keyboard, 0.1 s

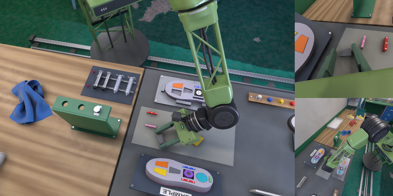R 3 706 174, -80 55 -23, -27 0 96, 45. Base. Camera 723, -5 90 43, 100 5 0

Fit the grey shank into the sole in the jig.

> x18
